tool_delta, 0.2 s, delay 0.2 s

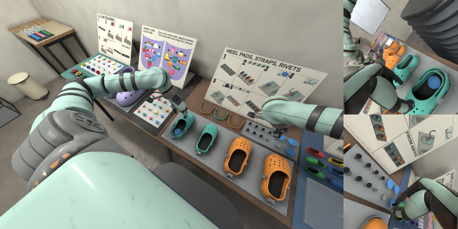R 428 496 206, 17 88 -44, 87 8 48, 1, tips 13 29 105, 14 50 106, 5 37 55. L 19 478 318, 7 99 7, -81 2 59, 24, tips 12 -14 104, 12 -64 105, 5 -37 62. Base. Camera 595, -4 83 56, 100 4 0

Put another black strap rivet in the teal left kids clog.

R474416494510528486499t501508498i501494498m500500500 L405496503502486505489t500492500i500508500m500501500
